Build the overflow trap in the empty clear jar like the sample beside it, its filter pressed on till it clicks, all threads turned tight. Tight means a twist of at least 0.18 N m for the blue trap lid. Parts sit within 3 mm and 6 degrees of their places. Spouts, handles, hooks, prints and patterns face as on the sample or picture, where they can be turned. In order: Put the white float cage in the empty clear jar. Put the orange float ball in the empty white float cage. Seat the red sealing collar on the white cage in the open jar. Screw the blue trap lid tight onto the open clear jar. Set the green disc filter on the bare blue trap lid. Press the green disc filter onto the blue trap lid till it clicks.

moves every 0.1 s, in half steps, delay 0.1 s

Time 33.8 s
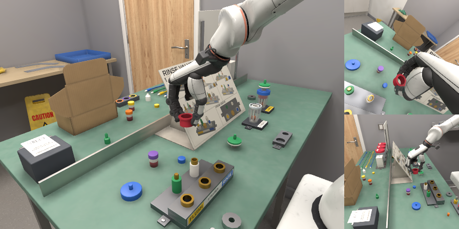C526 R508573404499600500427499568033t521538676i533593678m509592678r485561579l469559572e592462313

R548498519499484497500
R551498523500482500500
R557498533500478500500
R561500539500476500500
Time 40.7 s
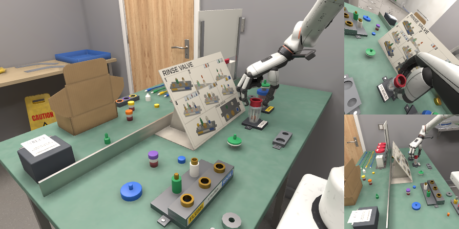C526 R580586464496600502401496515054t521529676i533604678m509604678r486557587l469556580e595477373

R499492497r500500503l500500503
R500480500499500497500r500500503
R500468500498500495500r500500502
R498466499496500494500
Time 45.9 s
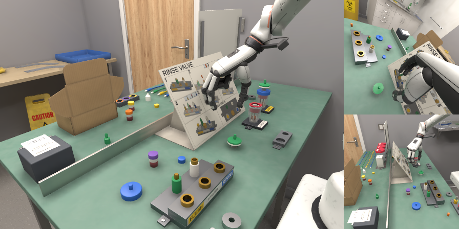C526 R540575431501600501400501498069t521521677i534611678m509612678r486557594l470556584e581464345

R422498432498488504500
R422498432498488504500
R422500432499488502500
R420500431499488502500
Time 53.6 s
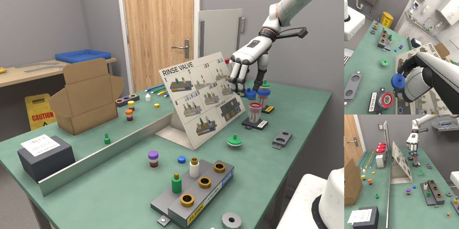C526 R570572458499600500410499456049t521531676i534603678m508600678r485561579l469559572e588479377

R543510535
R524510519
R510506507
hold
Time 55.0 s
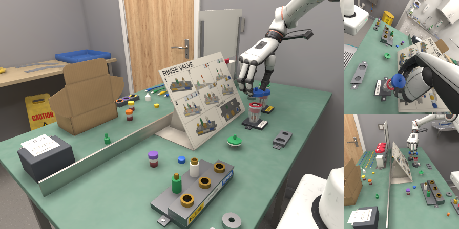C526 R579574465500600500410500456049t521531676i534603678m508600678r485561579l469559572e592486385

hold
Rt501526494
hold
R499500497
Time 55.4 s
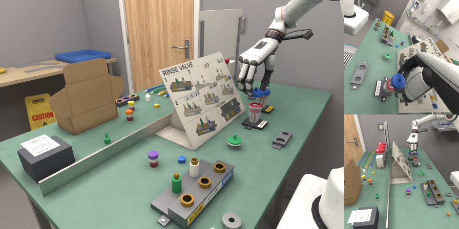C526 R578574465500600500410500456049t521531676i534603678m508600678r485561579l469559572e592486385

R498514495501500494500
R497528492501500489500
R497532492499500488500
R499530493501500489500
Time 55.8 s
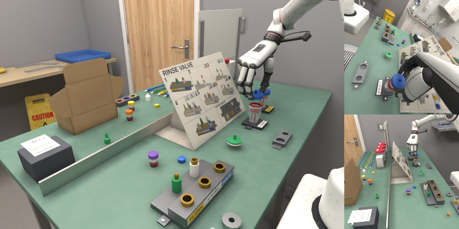C526 R578578465504600500410503456049t520531676i534603678m508601678r485561579l469559572e591486385

R498522495503500490500
R496514494504500493500
R497508496
R499506497
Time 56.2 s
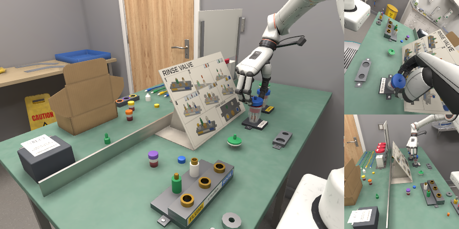C526 R578583464511599501411510456049t520531676i534603678m508601678r485561579l469559572e589485384

R501502498
R503502499
R504500500
R504500500498500504500
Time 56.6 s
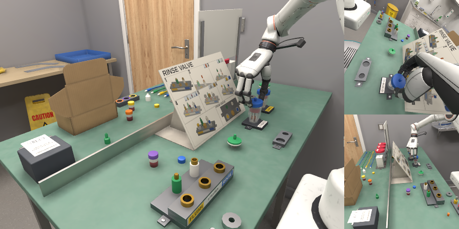C526 R579585464511599501411511456049t520531676i534603678m508601678r485561579l469559572e589485385

R504498500496500507500
R504500500497500510500
R504502500497500510500
R503502499496500509500
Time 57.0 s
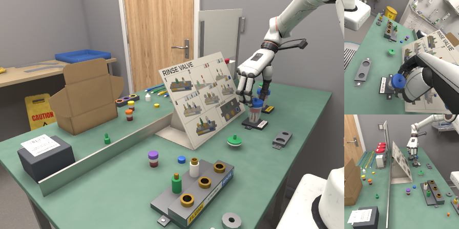C526 R579585465506600500410506456049t520531676i534603678m508601678r485561579l469559572e591487387

R501504498
R500506496
R498502495500500500500
Rt503526494i498484496m501491497
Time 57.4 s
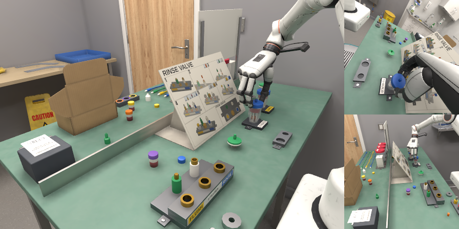C526 R580586464502600497410501456049t520531676i534603678m508600677r485561579l469559572e592489388

hold
hold
R499500497500524500500
R501500498500552500500
R502500496500578500500
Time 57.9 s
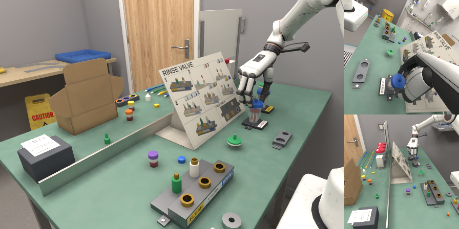C526 R579586465502600497407501463049t520531676i534602678m509600677r485561579l469559572e593488387

R501500494501596498500
R501500494503604499500t504527494m500491498
R501502494503602499500
R501502494503596499500
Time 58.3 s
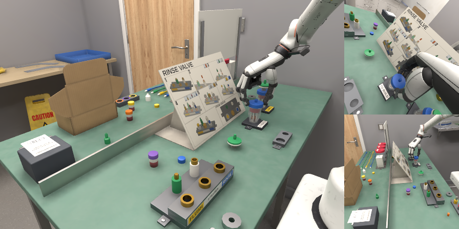C526 R580586465500600496404502529049t519530676i534602678m509600677r485561579l469559572e594476372

R499502493503594499500
R497502492503584499500
R497502492503574499500
R496502494501560498500
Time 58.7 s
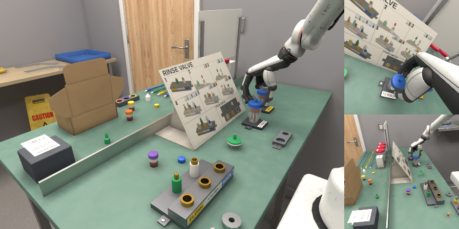C526 R581586464497600497445501584049t519530676i534602678m509600677r485561579l469559572e589467355

R496502494499550497500t506528494
R496502494499542497500
R496504494501534498500
R496502496501528498500
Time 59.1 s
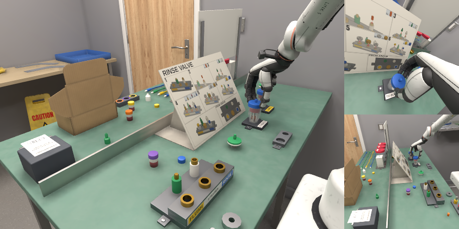C526 R581586464496600498483501599049t520531676i534602678m509600677r485561579l469559572e586464348

R496502496499526497500
R496504496499522497500
R496502496500520500500
R496502496500522500500
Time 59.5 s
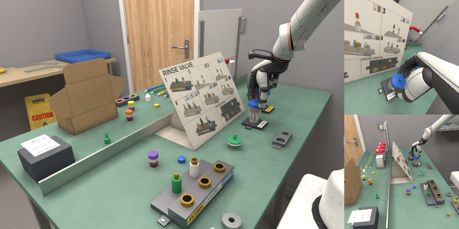C526 R581586464497600500503501600049t520531676i534602678m509600677r485561579l469559572e584464345

R496504496498522499500
R496504496498524499500t506527494
R496502496498528499500
R496504496498534499500
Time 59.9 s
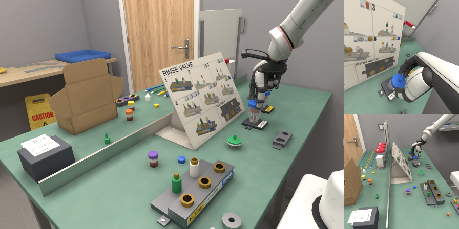C526 R581586463496600500520501598049t520531676i534602678m509600677r485561579l469559572e583463345

R495504497498540499500
R495504497501552498500
R495504497501568498500
R495502497498582499500
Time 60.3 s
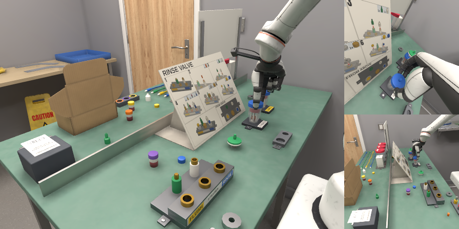C526 R580586463496600501549501587049t521531677i534603678m509600677r485561579l469559572e581464346

R494502499498590499500
R494502499499594497500
R493502501499594497500
R495502502498600499500
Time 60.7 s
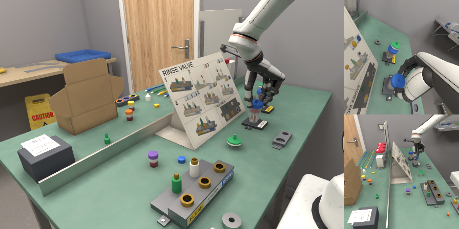C526 R580586463498600504593501538049t522531677i534603678m509600677r485561579l469559572e575468357

R496502503497602501500
R496502504498604499500
R497502505498604499500
R498502504499604502500
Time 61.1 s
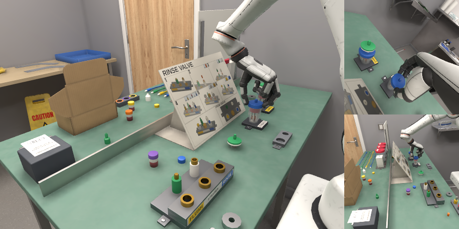C526 R579586463501600504592501461049t521531677i534603678m509600677r485561579l469559572e569480377

R500502504499604502500
R500502504500606500500
R501502503500604500500
R503502504499606502500
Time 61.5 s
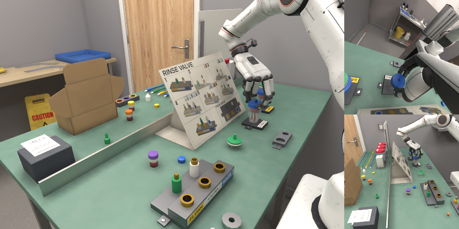C526 R578586463504600502537501407049t522531677i534603678m509600677r485561579l469559572e573494392

R504500502501602503500
R504500500502592501500
R504500500501572503500
R503500499501550503500
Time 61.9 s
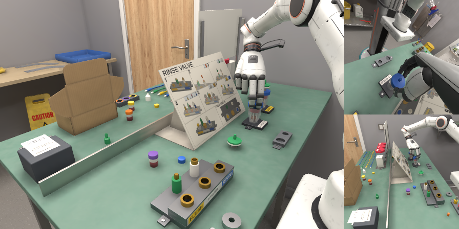C526 R579586464505600499462501407049t522531677i534603678m509600677r485561579l469559572e583499397

R502500496501526503500
R502500496
hold
R502500496500500500500
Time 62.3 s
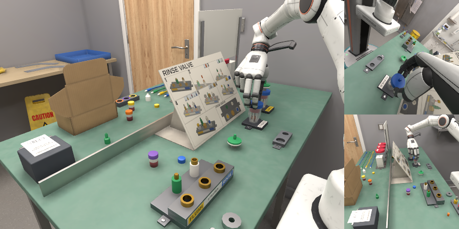C526 R579586464503600498442500419049t522531677i534603678m509600677r485561579l469559572e587497396

Rt503527493m500492498
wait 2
R502500496500498500500t501515497i499491498m500495499
R502500496500496500500t500501500i500499500m500499500
R502500496500496500500t500499500i500501500m500501500
R502500496500494500500t500498500i500501500m500501500
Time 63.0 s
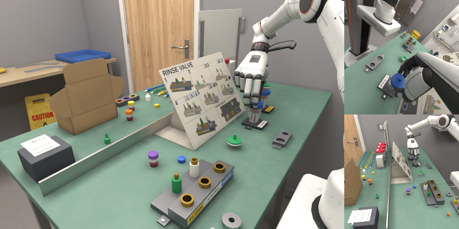C526 R579586464503600499443501418050t522531677i534604678m509600678r485561579l469559572e587497396

R502500496500494500500t501498500i500502500m500502500
R499500497500490500500t501498500i500502500m500503500
R499498497500474500500t500492500i500507500m500509500r500499502l500499502
R500498496500452500500t499494500m500509500r500497509l501497508
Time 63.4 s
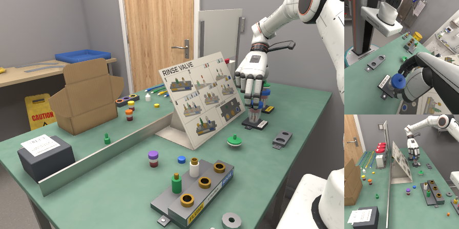C526 R579587464503600499447500415056t522528677i534606678m509603678r485561579l469559572e586498396

R500498496501428498500i500503500m500506500r500499507l500499506
R499498497501410498500m500501500r500499504l501499504
R497498496500400500500r500500503l501498504
R500498496499394497500l502498504
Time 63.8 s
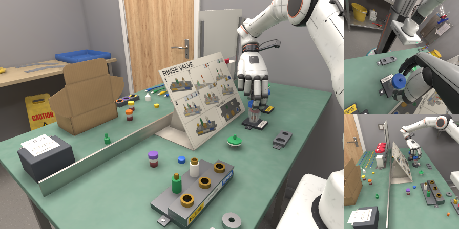C526 R579587464502600501496501400068t521522677i534611678m509611678r485559587l469557579e579499396

R501498494499394497500r500500503l501499505
R500496496499396497500r500500503
R502496496501394498500r500500503
R500496496501396498500
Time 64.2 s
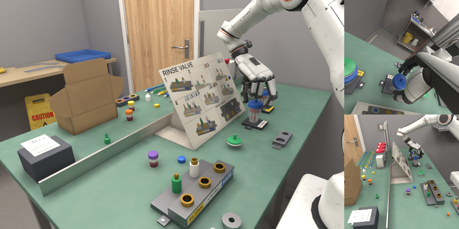C526 R580587464501600502569501428068t521522677i534611678m509611678r486558590l470555584e571489387

R500496496501394498500r500499502
R500496496500396500500
R500496496500398500500
R502496496502400501500
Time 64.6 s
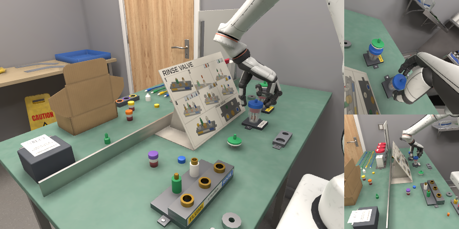C526 R580587464499600502600501500068t521522677i534611678m509611678r486558593l470555584e571475369

R502496496502402501500
R500496496502402501500
R500496496504414502500
R499496497504428502500
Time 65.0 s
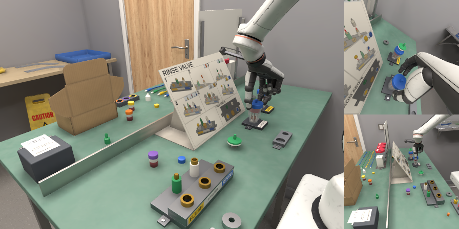C526 R580587464498600500573501569068t521522677i534611678m509611678r486557593l470555584e577466353

R499498497502438501500
R499498497502450501500
R501496498502460501500
R500496500501468503500
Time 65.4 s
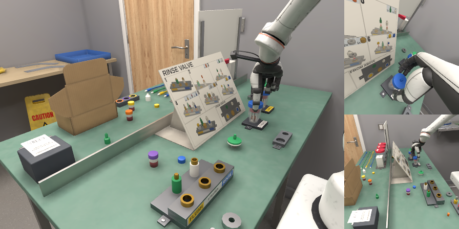C526 R580587463499600499532501595068t521522677i534611678m509611678r486557593l470555584e582464346

R501498498501474503500
R501498498502478501500
R501498498502480501500
R500498500502480501500
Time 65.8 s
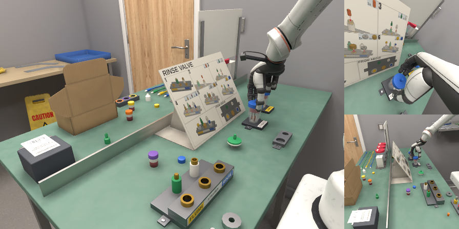C526 R580587463499600499511501599068t521522677i534611678m509611678r486557593l470555584e583464345

R500498500500478500500
R499498497500478500500
R499498497500476500500
R499498497500474500500
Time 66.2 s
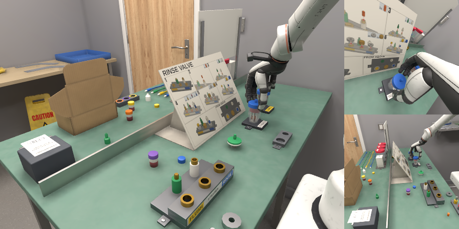C526 R580587463500600499494501600068t521522677i534611678m509611678r486557593l470555584e584464346

R500498500502472501500
R500498500502474501500
R500498500502478501500
R498498499500486500500
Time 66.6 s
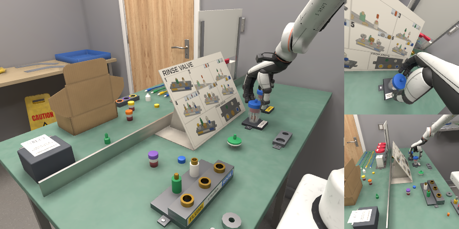C526 R580587463500600500474500597068t521522677i534611678m509611678r486557593l470555584e586464348

hold
hold
hold
hold
R501500498500502500500t500505500i500495500m500495500
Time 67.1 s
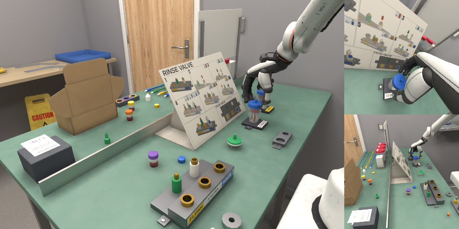C526 R580587463501600500468500595068t521522677i534611678m509611678r486557593l470555584e586465349

R501500498500504500500t500511500i500489500m500490500
R501498498500506500500t500504500i499498500m500499500
R499498497500506500500t501511498i499495499m500496499r500500497l500501498
R499498497500506500500t501517496i499492498m500493497r500500496l501501496
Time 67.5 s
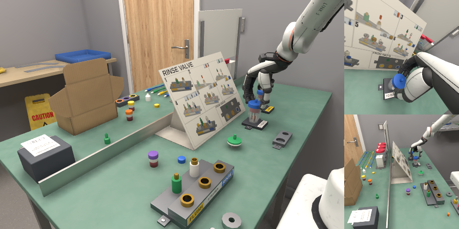C526 R580587463500600500472500596056t521528677i534605678m509606678r486557593l470555584e586465348

R498498499500506500500t502523495i499488498m500488497r500500496
R500498500502512501500r500500496l501501496
R500498500500518500500t502522496i499489498m500489498r500501496l501501497
R498498499501522498500m500490498r500501496l501501497
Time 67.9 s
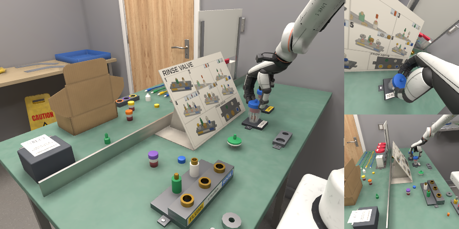C526 R580587463500600500479500598050t521532676i534603678m509603677r486557588l470557579e585464348

R500498500501524498500r500501496l500501497
R500498500500522500500t502522495r500501496l500501497
R500500500500520500500
R500500500501520498500i498489498r500501496l500501497
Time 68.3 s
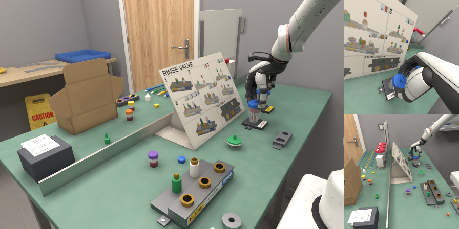C526 R580587463499600500496500600050t521532676i534603678m509603678r486559583l470558575e584464346

R500500500501520498500
R500500500501520498500
R500500500499522497500t503522495r499502498l500501499
R500500500498528499500
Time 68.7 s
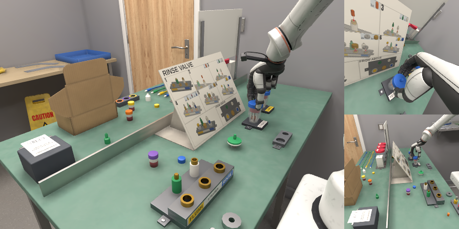C526 R579587463500600500512500599050t521532676i534603678m509603678r486559580l469559573e583464345

R500500500500534500500
R500500500501542498500
R500500500501550498500
R502500501499564497500
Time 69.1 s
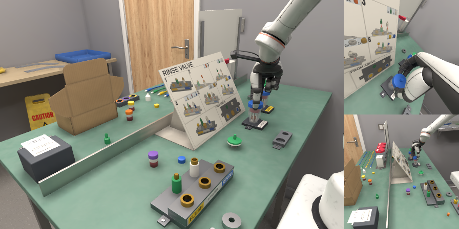C526 R579587463499600500540501592050t521532676i534603678m509603678r485561579l469560572e581464346

R501498503499580497500
R501498503499592497500
R501498503499596497500
R501498503497598496500
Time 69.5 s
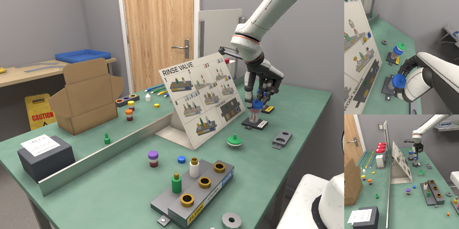C526 R579587464499600501586501551050t522531676i533602678m509602678r485561579l469560572e576467355

R502498501497600496500
R504498502498602499500
R504498502498604499500
R504498500498602499500
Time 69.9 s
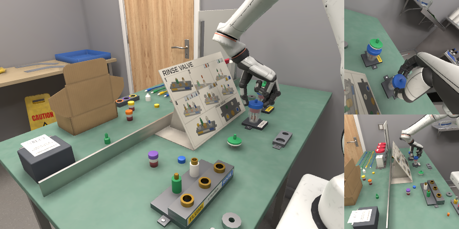C526 R580587464500600501597500476050t520531676i533602678m509602678r485561579l469560572e570477373

R503498499497602501500
R503498499497604501500
R503498499499604502500
R504498497499602502500t505523495
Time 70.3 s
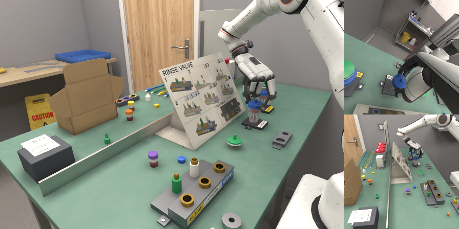C526 R580587464501600500551500414050t520531676i533602678m509603678r485561579l469560572e572492390

R504498497499602502500
R502498496501600503500
R502498496500594504500
R502498496500580504500
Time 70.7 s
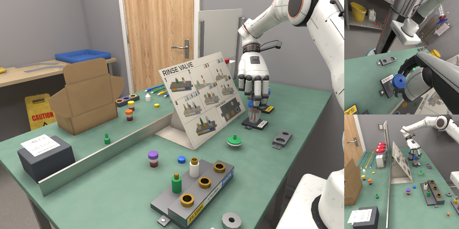C526 R580587464502600500477501403050t521532676i533603678m509603678r485561579l469560572e581499397

R502498496501558503500
R500496496503536504500
hold
hold
